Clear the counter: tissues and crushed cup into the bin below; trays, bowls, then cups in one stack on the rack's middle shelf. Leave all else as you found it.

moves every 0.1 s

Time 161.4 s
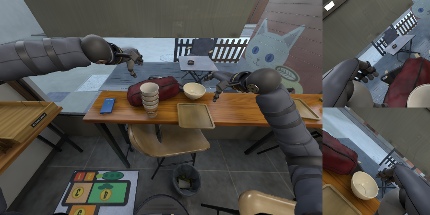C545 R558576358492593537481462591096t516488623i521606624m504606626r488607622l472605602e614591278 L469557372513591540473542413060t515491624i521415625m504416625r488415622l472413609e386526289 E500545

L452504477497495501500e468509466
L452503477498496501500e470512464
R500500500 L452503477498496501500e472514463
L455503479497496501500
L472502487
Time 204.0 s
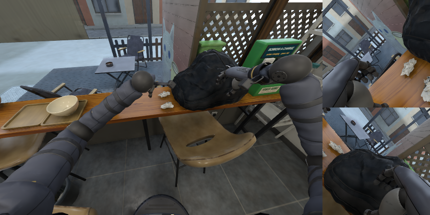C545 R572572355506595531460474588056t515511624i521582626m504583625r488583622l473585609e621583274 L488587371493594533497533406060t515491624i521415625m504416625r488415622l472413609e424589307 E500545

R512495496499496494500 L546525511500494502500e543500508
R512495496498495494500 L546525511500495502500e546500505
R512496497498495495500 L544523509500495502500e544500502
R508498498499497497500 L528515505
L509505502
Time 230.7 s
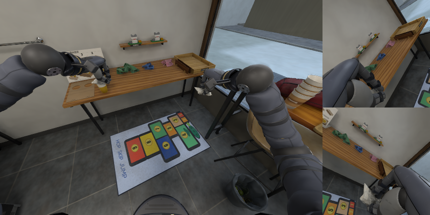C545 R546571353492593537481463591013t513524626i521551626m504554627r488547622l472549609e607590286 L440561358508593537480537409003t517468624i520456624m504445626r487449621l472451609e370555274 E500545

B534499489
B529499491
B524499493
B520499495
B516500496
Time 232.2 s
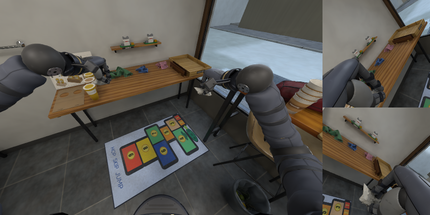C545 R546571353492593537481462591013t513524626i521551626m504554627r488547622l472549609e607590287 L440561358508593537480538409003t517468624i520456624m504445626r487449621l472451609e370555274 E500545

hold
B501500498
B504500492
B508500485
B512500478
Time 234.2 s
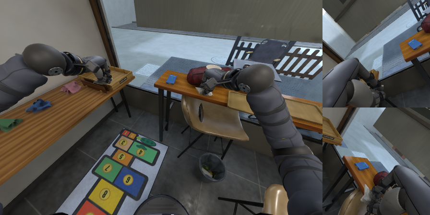C545 R546571353492593537481463591013t513524626i521551626m504554627r488547622l472549609e608590286 L441561358508593537480537409003t517468624i520456624m504445626r487449621l472451609e371555274 E500545

R501500498 B547496414
B547496414
B546496417
B545496419
B543496421
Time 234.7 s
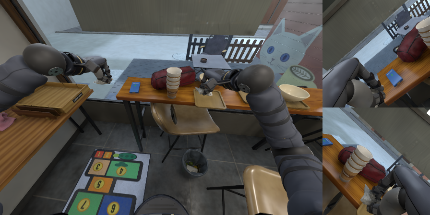C545 R546571353492593537481463591013t514524626i521551626m504554627r488547622l472549609e608591286 L441561358508593537480537409003t517468624i520456624m504445626r487449621l472451609e371555274 E500545

B541496423
B540496426
B539496431
B537497435
B534497440
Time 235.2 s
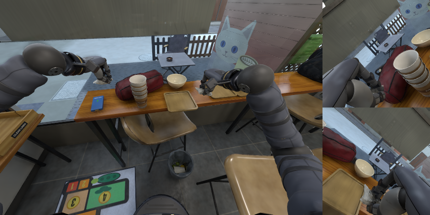C545 R546571353492593537481462591013t514524626i521551626m504554627r488547622l472549609e607591286 L441561358508593537480537409003t517468624i520456624m504445626r487449621l472451609e370555274 E500545

B531497444
B528497450
R500499498 L500499498 B526498457
R499499499 B523498465
L498500499 B519499470
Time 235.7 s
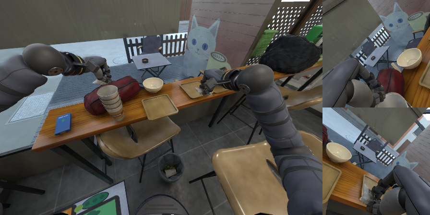C545 R546571353492593537481462591013t514524626i521551626m504554627r488547622l472549609e607591286 L440561358508593537480537409003t517468624i520456624m504445626r487449621l472451609e370555274 E500545

B515499475
B512499480
B508499485
R499499499 L499499498 B504499491
B499499492
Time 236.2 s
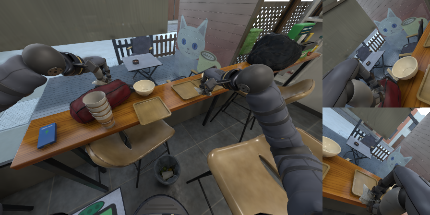C545 R546571353492593537481462591013t514524626i521551626m504554627r488547622l472549609e607590286 L440561358508593537480537409003t517468624i520456624m504445626r487449621l472451609e370555274 E500545

B491499483
R500499498 L500499498 B482500467
R502499496 L502498497 B478500456
B483500461
R503500499
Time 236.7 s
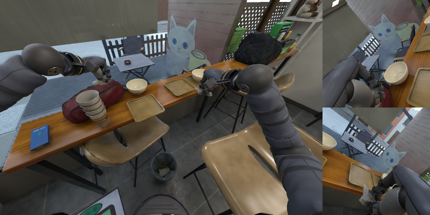C545 R546571353492593537481462591013t514524626i521551626m504554627r488547622l472549609e607591288 L440561359508593537480538410003t517468624i520456624m504445626r487449621l472451609e370555276 E500545

hold
R495503507 L495505507
hold
hold
hold
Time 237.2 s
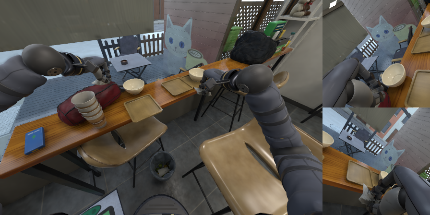C545 R546571353492593537481463591013t514524626i521551626m504554627r488547622l472549609e608591286 L440562358508593537480537409003t517468624i520456624m504445626r487449621l472451609e371555274 E500545

hold
hold
R499501503 L499501502
hold
R500499498 L500499499
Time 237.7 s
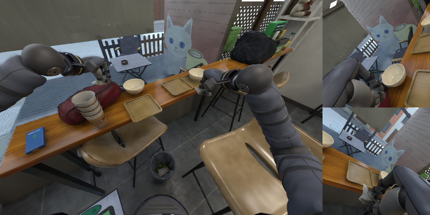C545 R546571353492593537481463591013t514524626i521551626m504554627r488547622l472549609e607591286 L440561358508593537480538409003t517468624i520456624m504445626r487449621l472451609e370555274 E500545

hold
hold
hold
R502523495499500500500 L508515491500504500500
R504545489498499499500 L517528482500509500500
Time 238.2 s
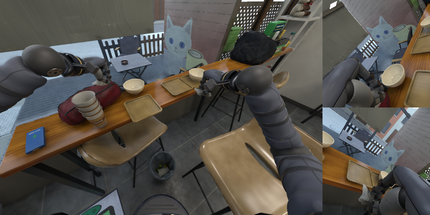C545 R546574352492593536481463591013t514524626i521551626m504554627r488547622l472549609e608592284 L441564357509593537479538410003t517468624i520456624m504445626r487449621l472451609e370556273 E500545

R507554486498499499500 L521533477500511500500
R507553486498499500500 L520533477500510499500
R505554487498499500500 L518535478500510499500
R502554488498499499500 L515536479500510500500
R498553488497499499500 L512536479500510500500
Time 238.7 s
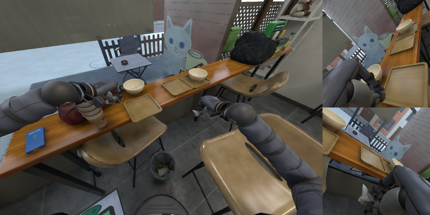C545 R548603345493594533479466592013t514524626i521551626m504554627r488547622l472549609e614603263 L451582345516592535462538416003t517468624i520456624m504445626r487449621l472451609e367562266 E500545

R495552487497499499500 L510537479500510499500
R492551487498499499500 L508538479500509499500
R487550488498499499500 L507538478500509500500
R482549489498499500500 L505539479500509500500
R479549489497499500500 L505539479500508499500
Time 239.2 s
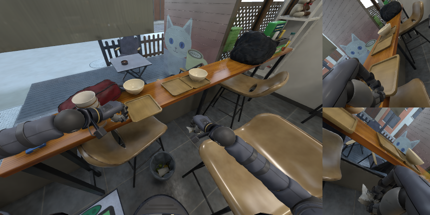C545 R543631339493596528477471593013t514524626i521551626m504554627r488547622l472549609e610612250 L456602334522592532448539424003t517468624i520456624m504445626r487449621l472451609e364565258 E500545

R476549489497499499500 L505538479500508499500
R475548489498499499500 L507537477500509500500
R474547490498499499500e477518490 L509535476500509500500
R473547491498499499500 L511533475500509500500
R471546492497499500500 L514530475500509500500e502510499
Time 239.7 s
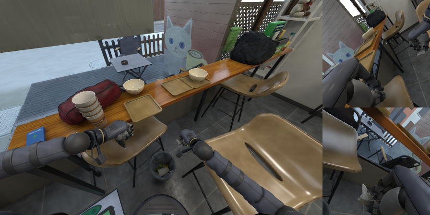C545 R529657333494597524474475593013t514524626i521551626m504554627r488547622l472549609e598623244 L461622321527592528437539433003t517468624i520456624m504445626r487449621l472451609e364570253 E500545

R470546492497499500500 L517529473500509500500e503513501
R470546493498499499500 L520526472500509499500e504516501
R469545494498499499500 L521525471500509500500
R468544495498499500500 L522523470500509500500
R468545495497499500500 L523523470500509500500
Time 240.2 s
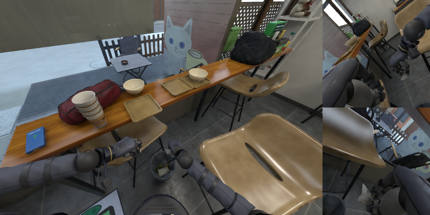C545 R513681329495598519472480594013t514524626i521551626m504554627r488547622l472549609e581631242 L471636306532592524427540445003t517468624i520456624m504445626r487449621l472451609e366579253 E500545

R468545495497499499500t502514497i499494498m500495498 L523523470500509500500
R470541496498499499500t502515497 L522522472500508499500
R481525497t502516497i499493498 L514513482500505499500
L505504493500502500500
Rt501515497
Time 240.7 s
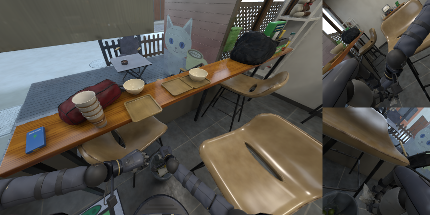C545 R501698327496599516471483594013t514525626i521552626m504554627r488547622l472549609e567634242 L480644295535592520421540453003t517468624i520456624m504446626r487449621l472451609e370588253 E500545

Rt501512498i500493498
hold
R500500500
Rt501514497
R501501500i499494498
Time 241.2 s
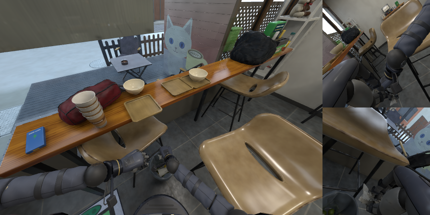C545 R501698327495599516471483594013t514524626i522550626m504553627r488547622l472549609e567634242 L480644295535592520421540453003t517468624i520456624m504446626r487449621l472451609e370587253 E500545

hold
hold
hold
hold
R500502500e503501503 L500502500
R500506500e503505503 L500506500e500505501
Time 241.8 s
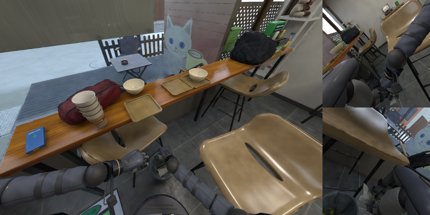C545 R501698327495599516471483594013t514524626i522551626m504553627r488547622l472549609e568634243 L480644295535592520421540453003t517468624i520456624m504446626r487449621l472451609e370587253 E500545

R500510501e501510501 L500510500e500510501
R500514500e500515500 L500514500e500514501
R500518500e500519500 L500518500e500518500
R500522499e500521500 L500521500e500521500
R500525500e499522500 L500524500e501523499
